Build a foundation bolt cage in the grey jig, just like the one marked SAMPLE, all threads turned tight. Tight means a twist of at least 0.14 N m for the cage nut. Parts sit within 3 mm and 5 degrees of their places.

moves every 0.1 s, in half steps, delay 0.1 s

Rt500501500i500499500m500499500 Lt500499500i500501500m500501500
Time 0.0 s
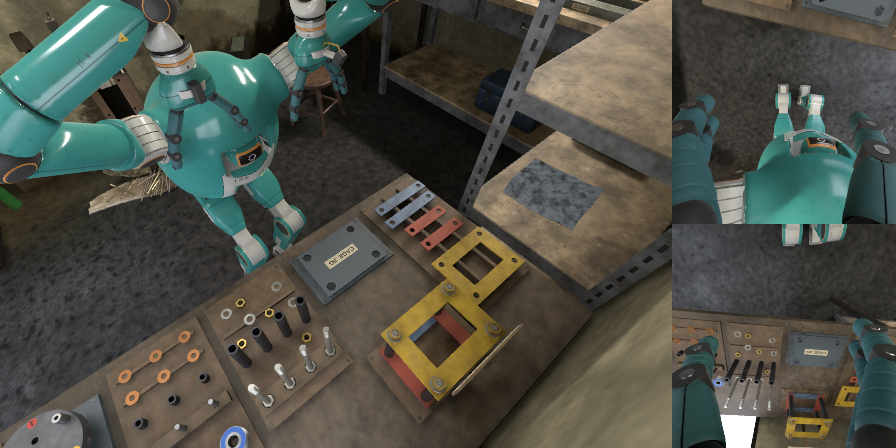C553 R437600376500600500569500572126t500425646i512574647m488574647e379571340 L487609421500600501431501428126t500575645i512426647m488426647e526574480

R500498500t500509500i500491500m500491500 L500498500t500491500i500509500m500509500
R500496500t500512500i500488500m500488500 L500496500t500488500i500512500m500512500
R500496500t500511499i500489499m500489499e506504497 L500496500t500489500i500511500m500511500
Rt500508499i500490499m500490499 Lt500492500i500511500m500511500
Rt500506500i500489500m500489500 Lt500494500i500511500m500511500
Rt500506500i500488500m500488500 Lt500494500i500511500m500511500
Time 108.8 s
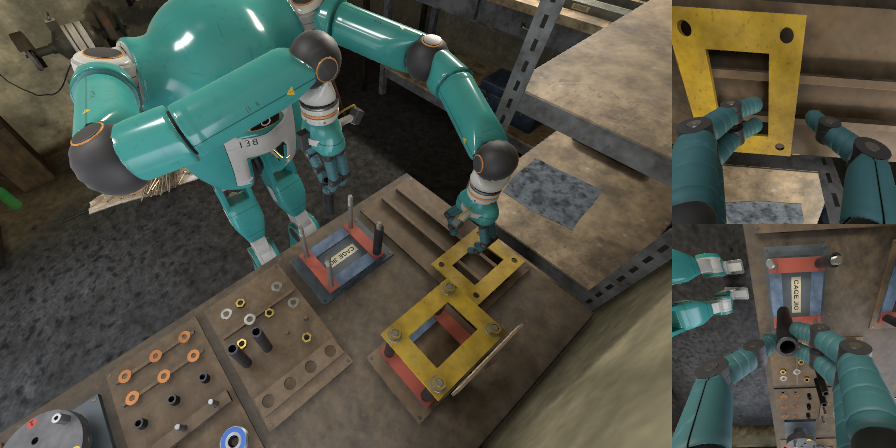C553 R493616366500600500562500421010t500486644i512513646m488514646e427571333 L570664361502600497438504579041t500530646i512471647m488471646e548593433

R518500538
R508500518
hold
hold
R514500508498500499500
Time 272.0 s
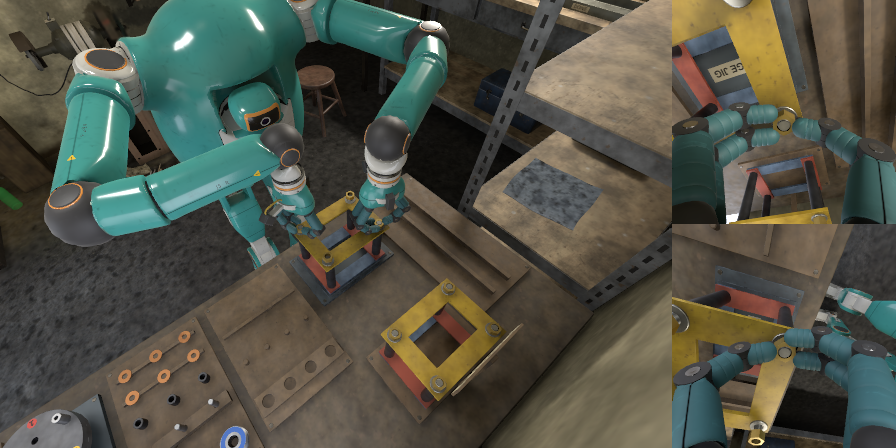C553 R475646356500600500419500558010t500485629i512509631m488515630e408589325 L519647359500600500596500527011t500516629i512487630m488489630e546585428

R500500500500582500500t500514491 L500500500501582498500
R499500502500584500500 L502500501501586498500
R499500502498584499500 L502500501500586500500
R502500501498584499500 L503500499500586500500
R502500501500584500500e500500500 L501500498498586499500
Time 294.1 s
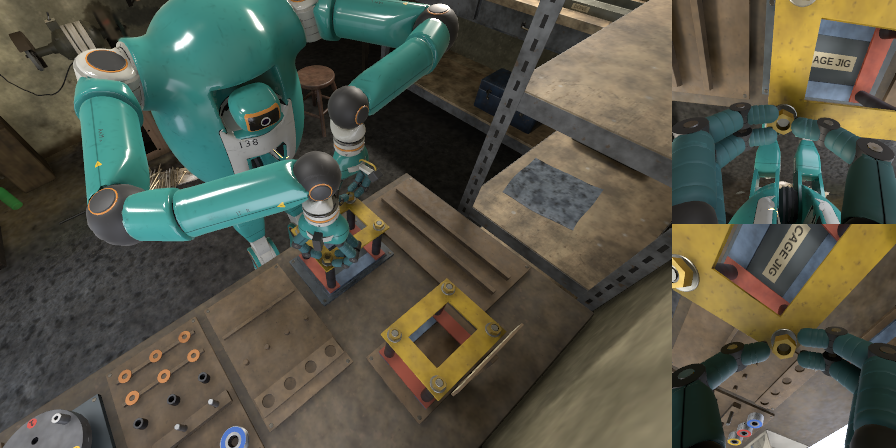C553 R491644337500600500600500490023t500479629i512519631m488519631e417594328 L503645379500600500419500442011t500515629i512487630m488487631e551580436

R500502500500386500500e501486498 L500502500501614498500
R501500498500384500500 L502502501501616498500
R501500498500384500500 L502502501500616500500
R502500501500384500500 L500502500500616500500
R500500500500384500500 L500502500500616500500
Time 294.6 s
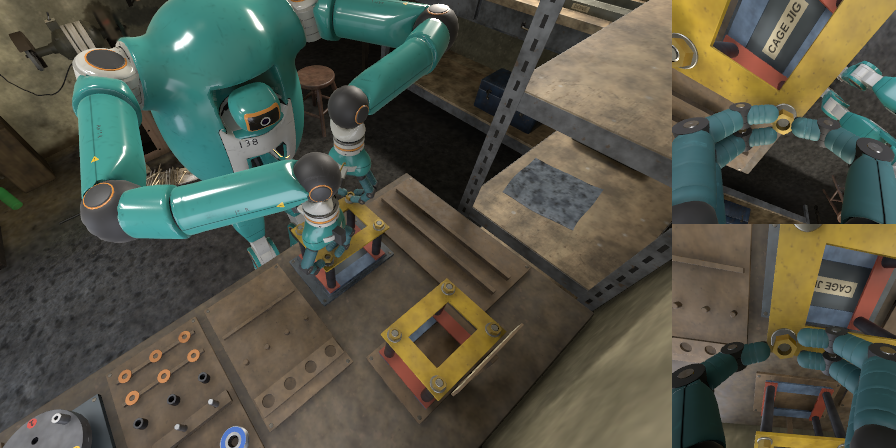C553 R491645337500600500555499584023t500479629i512519631m488519631e417592328 L503645379500600500411500545011t500515629i512487630m488487631e551580436

R500500500499384502500 L501502498500616500500
R500500500498384499500 L501502498500616500500e500494500
R500500500500384500500 L500502500501616498500
R499500497500384500500e499488497 L500502500501616498500
R500500500500384500500 L500502500500616500500
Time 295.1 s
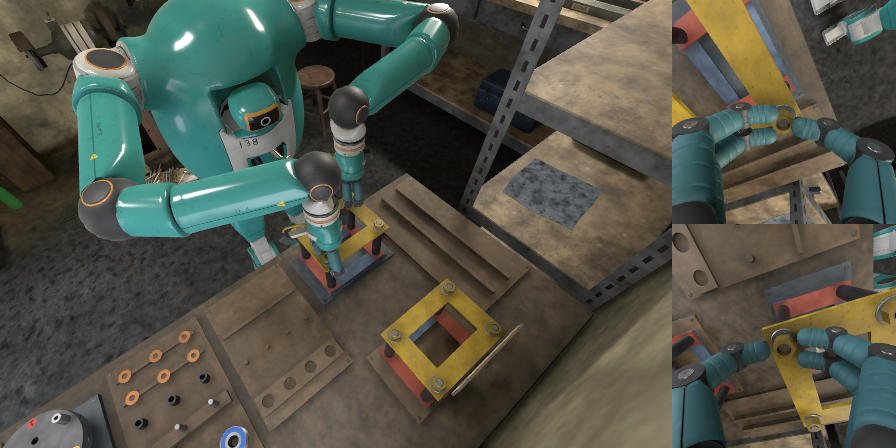C553 R491644337500600500451500587023t500479629i512519631m488519631e417591328 L503645379500600500499500600011t500515629i512487630m488487631e551580436

R500500500500410500500t500506500i500495500m500495500 L500502500500590500500t500497499i500503499m500503499
R502500501500458500500 L500502500500542500500t500499500i500501500m500501500
R500500500500490500500t500505500i500495500m500495500 L500502500500510500500t500502500i500498500m500498500
R500500500t500499500i500500499m500499500 Lt500503500i500497500m500497500
Rt500500499i500499499m500499499 Lt500504500i500495500m500496500
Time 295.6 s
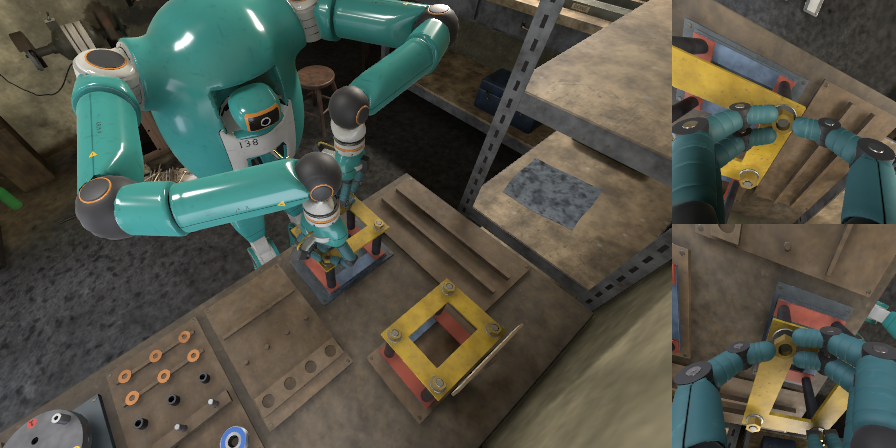C553 R491644336500600500414500551014t500484630i512515631m488515631e417589328 L503645379500600500549500587013t500517630i512486630m488486631e551580436

Rt500503497i500497498m500497498 Lt500504500m500496500
Rt500504497 Li500496500m500496500
Rt500502499i500499500m500499499 Lt500501500
Rm500499499 Lm500499500
Ri500499500m500498499
R500500500500526500500t500504499i500497499m500496499 L500500500500474500500
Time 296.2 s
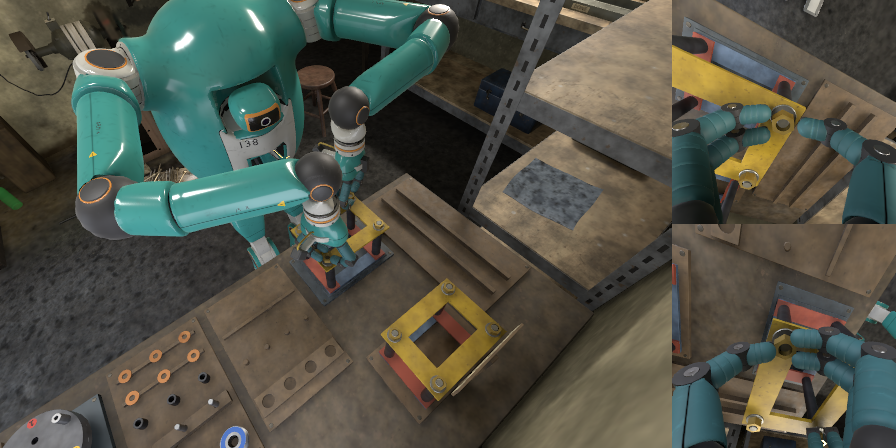C553 R491644336500600500414500551013t500484628i512514630m488514630e417589328 L503645379500600500549500587023t500521630i512481630m488480631e551580436

R500500500500572500500 L500500500500426500500
R500500500500604500500 L500500500499394502500
R500500500500614500500i500496499 L500500500499386502500
R500502500500616500500t500504498i500496498m500496498e500500500 L500500500500384500500e498494499
R500502500500618500500t500505498i500495498m500495498 L500500500500382500500
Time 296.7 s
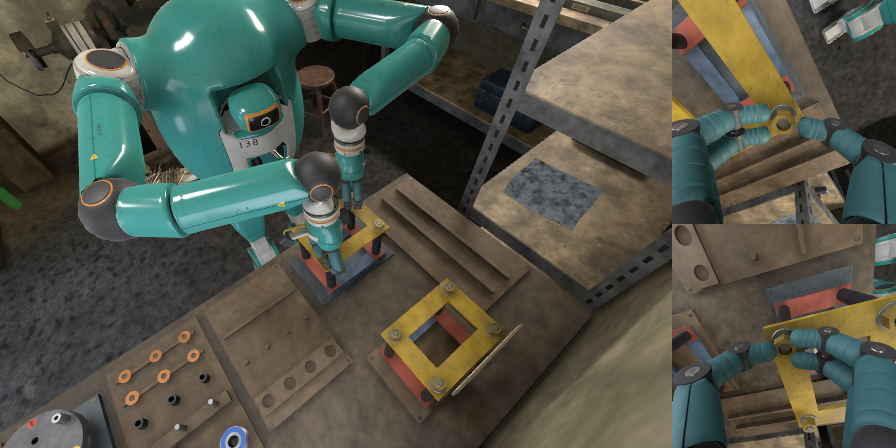C553 R491644336500600500466500594012t500485629i512513630m488514630e417591328 L503645379500600500482500598023t500521630i512481630m488480631e551581436

R500502500500618500500 L500500500499382502500
R502502501500616500500t500506498 L500502500499382502500
R500502500500616500500 L501500498499382502500
R500502500500616500500 L500500500499382502500
R500502500500616500500e502504501 L500500500500382500500e498494499
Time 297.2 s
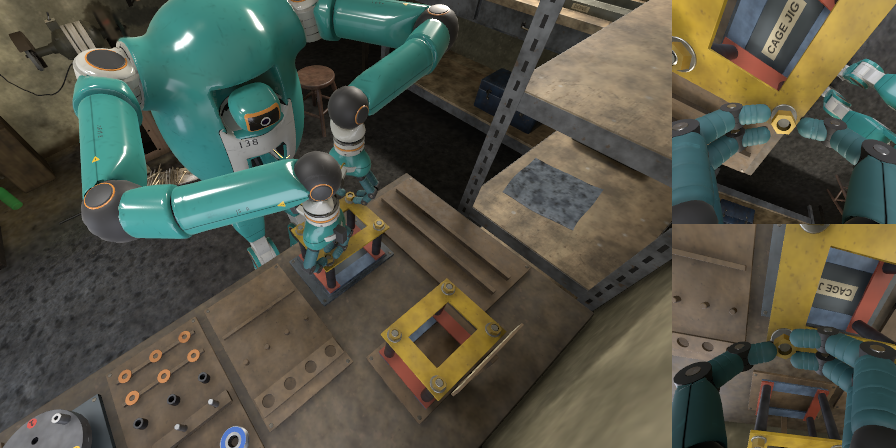C553 R491644337500600500568500573011t500485629i512513630m488513630e417592328 L503645379500600499404500527023t500521630i512481630m488480631e551581436

R500502500500616500500 L500500500500384500500
R501502498500616500500 L501500498499384502500
R500502500500616500500 L500500500499382502500
R500502500500616500500 L500500500500382500500
R501502498500616500500e502506501 L500500500502382501500e499496497
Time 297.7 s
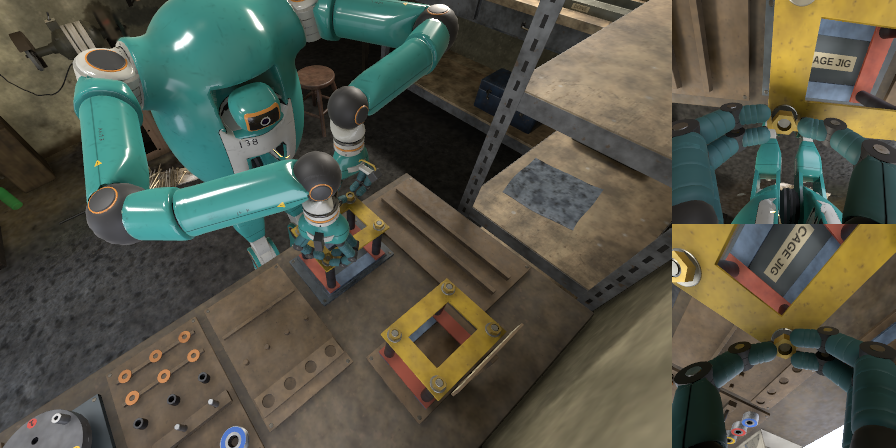C553 R491644337500600500596500473011t500485629i512513630m488513631e417594328 L503645379500600499433500426023t500521630i512481630m488480631e551580436

R501502498500618500500i500494497 L501500498499382502500
R501502498500618500500 L501500498499382502500
R500502500500616500500 L500500500499384502500
R500502500500616500500e501508503 L500500500500384500500
R501502498500616500500 L500500500500382500500
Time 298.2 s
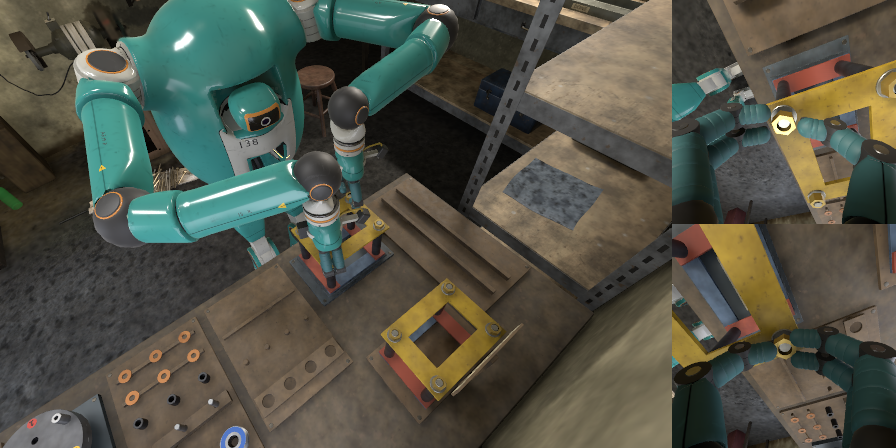C553 R491644337500600500519500402011t500485629i512513630m488513631e418597329 L503645379500600500536500407023t500521630i512481630m488480631e551580436

R501502498500616500500 L500500500499382502500
R500502500500616500500 L500500500501382503500e500496500
R498502499500616500500 L500500500501382503500
R498502499500590500500 L500500500500410500500
R500502500500544500500 L500500500500456500500
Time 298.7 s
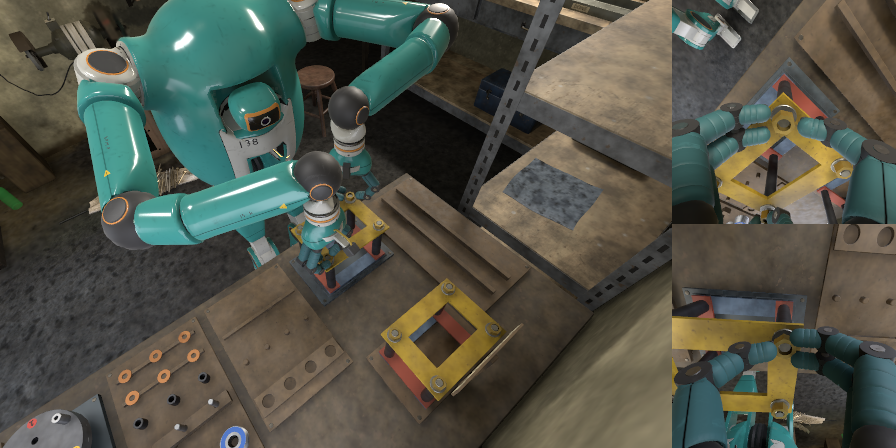C553 R491645337500600500422500438011t500485629i512513630m488513631e418601330 L503645379500600500600500491023t500521630i512481630m488480631e551580436

hold
hold
hold
Rt500503499i500497498m500498499 Lt500494500i500505500m500505500
Rt500500501i500499500m500499500
Rt500498500i500502500m500502500 Li500505500m500505500
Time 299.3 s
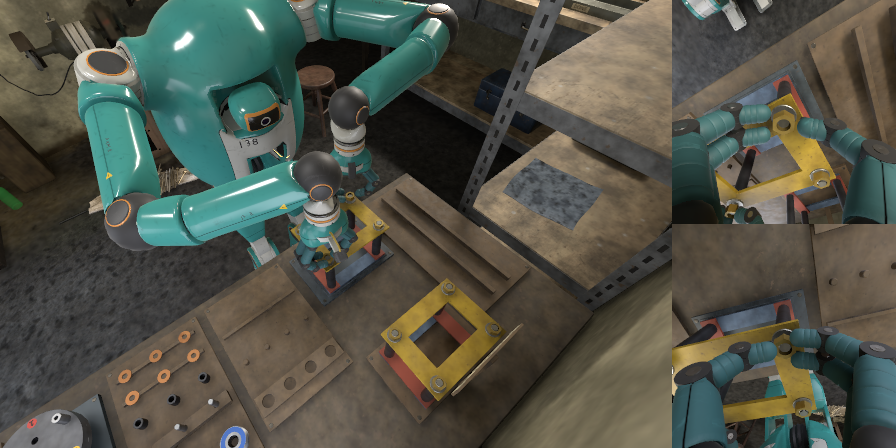C553 R491645337500600500411500454011t500485629i512513630m488513631e419602330 L503645379500600500599500511021t500519630i512481630m488481631e551580436

Rt500497500i500503500m500503500 Lt500501499i500499500m500501499
Rt500496500i500505500m500504500 Lt500500499i500500499m500501499
Rt500496500m500504500 Lt500497497i500502498m500503498
Ri500503500m500503500 Lt500495497i500504498m500504498
Rt500499500i500502500m500502500
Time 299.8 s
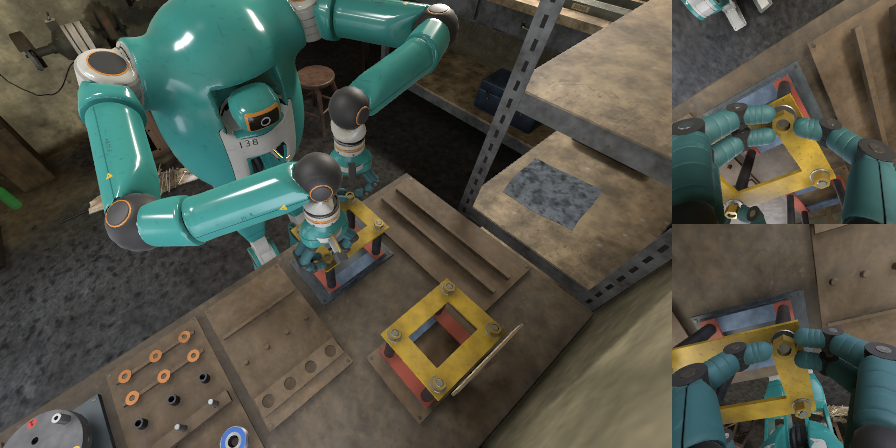C553 R491645337500600500411500454020t500481630i512517630m488517631e418602330 L503645379500600500599500511014t500516629i512485629m488486630e551580436

Lt500495498i500504499m500504498
hold
R500500500500474500500 L500502500500526500500m500505498
R500500500500428500500e497484494 L500502500500574500500t500497499i500502499m500503499
R500500500500396500500 L500502500501606498500i500503499
R501500498500386500500 L500502500501616498500t500496499m500504499
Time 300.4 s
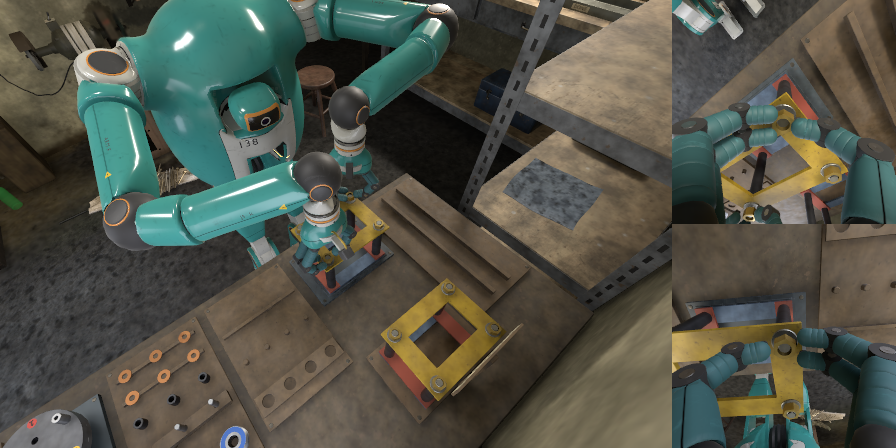C553 R491645337500600500426500433023t500479630i512519630m488519631e418600330 L503645379500600500599500485011t500515628i512487629m488487630e551580436

R501500498500384500500 L500502500501618498500i500504499
R500500500500382500500 L499502502500618500500t500495498m500504498e500496500
R500500500500382500500 L499502502500618500500t500494498i500505498m500505498
R500500500500384500500 L500502500501618498500
R500498500500384500500 L500502500501618498500
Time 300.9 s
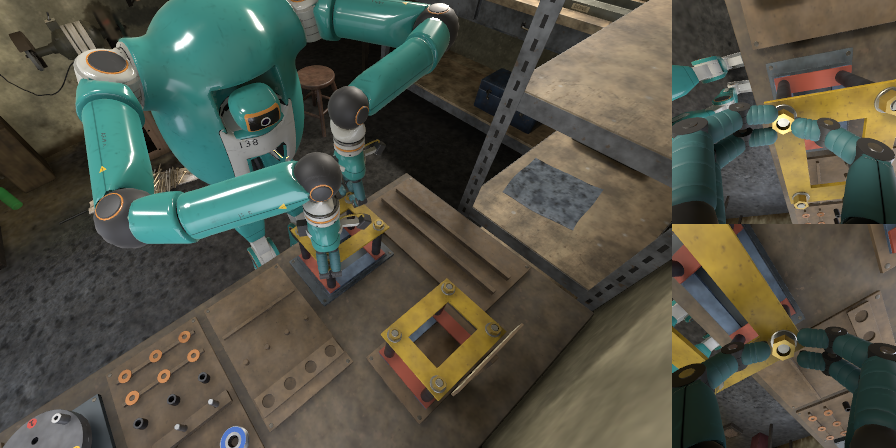C553 R491645337500600500525500403023t500479630i512519630m488519631e418597329 L503645379500600500531500405011t500515629i512487630m488487630e551580436

R500500500500384500500e499484497 L502504501500618500500
R500500500500384500500 L501504503500618500500
R500500500500384500500 L501504503500616500500
R500500500500384500500 L500504500501616498500
R500500500500384500500 L502504501499618497500e500496500
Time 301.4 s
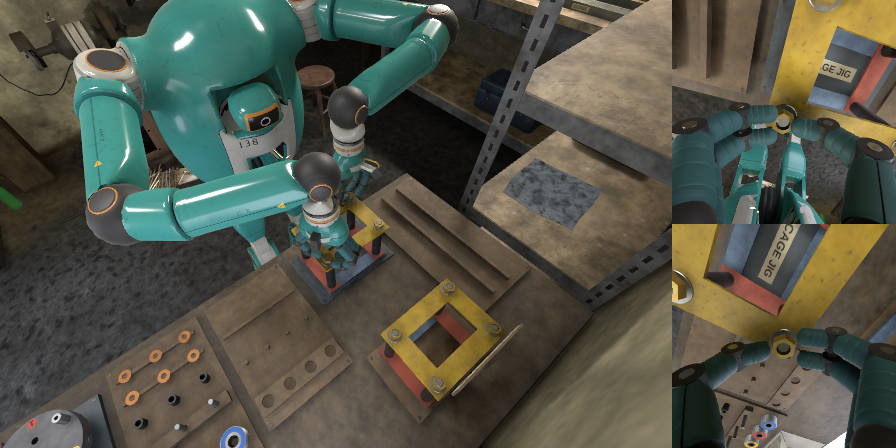C553 R491645337500600500598500478023t500479630i512519630m488519631e417594328 L503645379500600500429500430011t500515629i512487630m488487630e551580436

R500500500500382500500 L502504501500618500500
R500500500499382502500 L502504501500618500500
R501500498499384502500 L502504501501618498500
R503500499500384500500e501486498 L502504501501618498500
R502498501500384500500 L501504498500616500500
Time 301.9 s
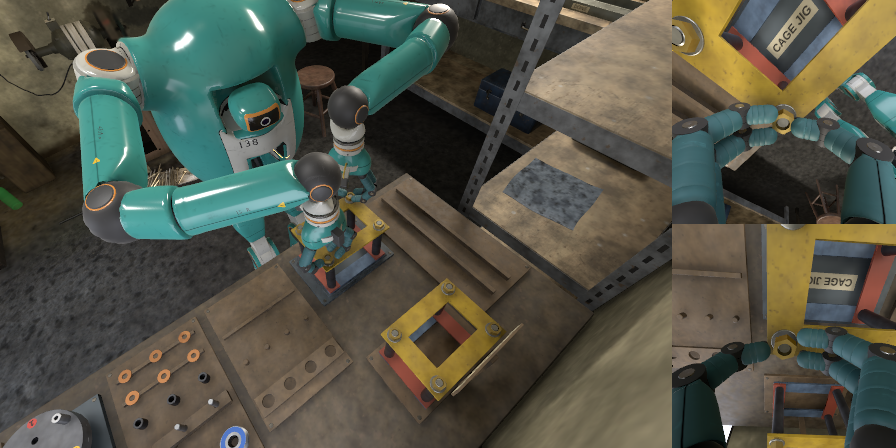C553 R491645336500600500563500577023t500479630i512519630m488519631e417592328 L503645379500600500406500533011t500515629i512487630m488487630e551580436

R500498500500384500500 L503504499500616500500
R500500500500384500500 L503504499500618500500
R501500498500384500500 L501504498501618498500e498496499
R500500500500384500500 L500504500501616498500
R500500500500384500500 L500504500500618500500
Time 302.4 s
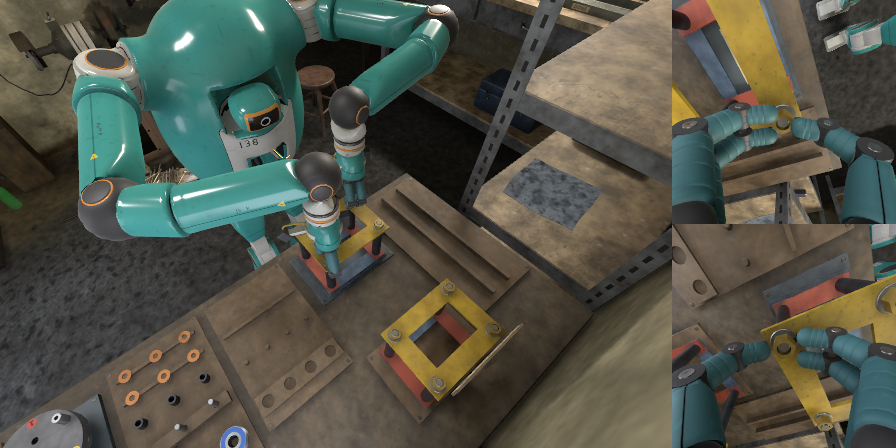C553 R491645337500600500460500592023t500479630i512519630m488519631e417590328 L503645379500600500487500599011t500515629i512487630m488487630e551580436

R500502500500410500500t500506500i500495500m500495500 L500504500500592500500t500497499i500503499m500503499
R500500500500456500500 L501504498500544500500t500501500i500501500m500501500
Rt500505500i500495500m500495500 Lt500502500i500498500m500498500
Rt500499500i500501500m500500499 Lt500503500i500497500m500497500
Rt500501498i500499499m500499499 L500502500t500504500i500495500m500495500
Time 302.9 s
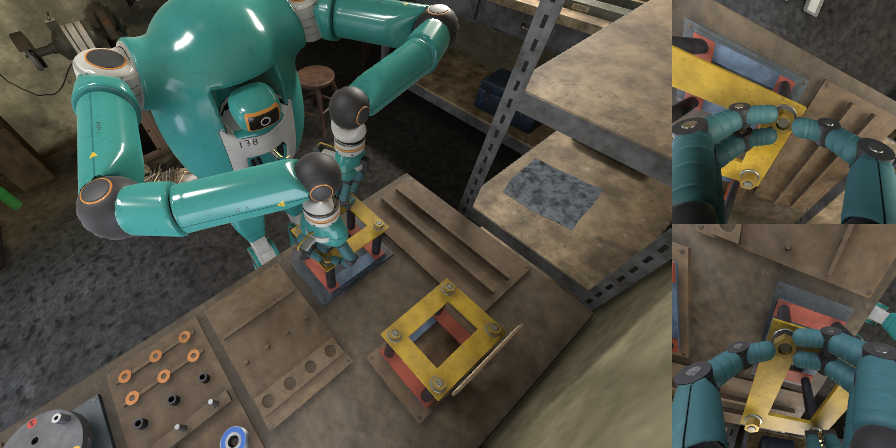C553 R491645337500600500413500550014t500484630i512515630m488515631e417590328 L503645379499600500549500587012t500516629i512487630m488487630e551580436

Rt500504497i500497498m500497498 Li500496500m500496500
Rt500505497i500496498m500496498 Lm500497500
Lt500501500m500498500
Rt500506498i500496499m500496499
Lt500501501i500499501
R500500500500526500500 L500500500500474500500
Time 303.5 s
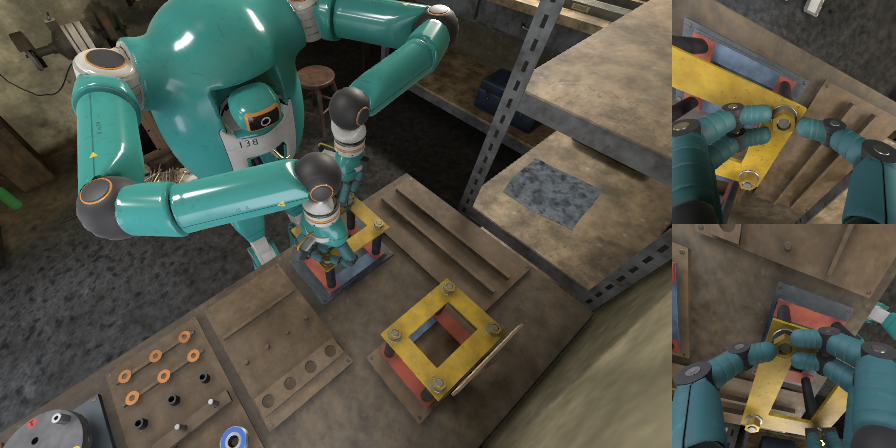C553 R491645337500600500414500551011t500485629i512514630m488513630e417590328 L503645379499600500549500587022t500520629i512482630m488481630e551581436

R500502500500572500500t500506497i500495498m500495498e500498500 L500500500500428500500
R500502500500604500500m500494498 L500500500500396500500
R500502500500616500500 L500500500500386500500
R500502500500618500500 L500502500499386502500e502496501
R500502500500616500500 L500500500499386502500
